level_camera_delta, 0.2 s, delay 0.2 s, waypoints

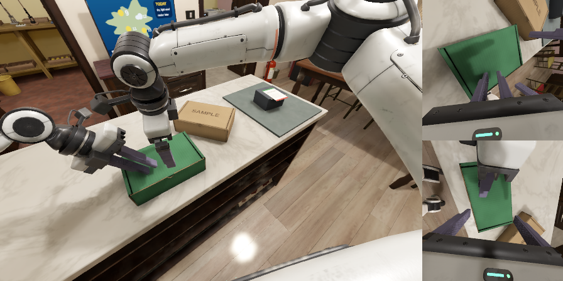R -130 331 312, -7 97 25, -26 -26 93, 128. L -190 389 267, 54 82 21, 76 -58 29, 25. Base. Head -14 46. Camera 1345, 0 72 70, 100 0 0

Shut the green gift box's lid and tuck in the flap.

R543491527510502502500 L501486496500486500493 B500500500 E501500
